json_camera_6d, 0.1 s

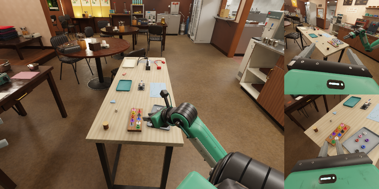R 27 104 671, -57 15 81, 72 -39 58, 27. L -442 117 446, 72 -32 62, 70 41 -59, 110. Camera 597, 0 -83 -55
{"right": {"position": [0.027, 0.104, 0.671], "rotation": [-0.397, -0.911, -0.116, 0.717, -0.386, 0.580], "gripper": 0.027}, "left": {"position": [-0.442, 0.117, 0.446], "rotation": [0.062, -0.853, -0.517, 0.696, 0.408, -0.591], "gripper": 0.110}}

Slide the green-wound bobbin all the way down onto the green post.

{"right": {"position": [0.028, 0.104, 0.669], "rotation": [-0.398, -0.910, -0.115, 0.717, -0.387, 0.579], "gripper": 0.026}, "left": {"position": [-0.442, 0.117, 0.446], "rotation": [0.062, -0.853, -0.518, 0.696, 0.409, -0.590], "gripper": 0.110}}
